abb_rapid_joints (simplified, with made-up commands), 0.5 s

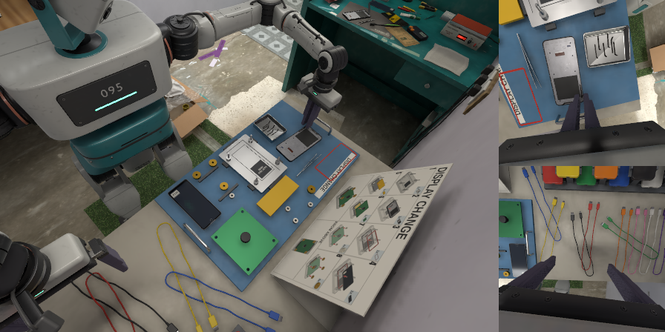R joints 110 46 -87 95 106 -106 51, 460 -241 1059, 0 0 -100, 0 -100 0, 128. L joints 83 90 -80 101 90 -92 -79, 368 513 904, 0 0 -100, -100 0 0, 10. Torso joints 325. Base. Camera 661 -81 1598, -35 39 -85, 65 76 8
T_ROB_R: MoveAbsJ [110.2,46.4,-87.1,94.7,105.8,-106.0,50.9], v10, fine, tool0;
T_ROB_R: g_MoveTo 128.0;
T_ROB_L: MoveAbsJ [82.6,90.2,-80.3,101.2,90.5,-91.9,-79.2], v10, fine, tool0;
T_ROB_L: g_MoveTo 9.7;
Set_torso [325.3];
Set_base [0.0,0.0,0.0];

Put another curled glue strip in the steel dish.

T_ROB_L: MoveAbsJ [82.1,90.3,-80.6,101.7,90.2,-91.1,-78.7], v10, fine, tool0;
T_ROB_L: g_MoveTo 9.8;
Set_base [0.2,0.0,0.0];
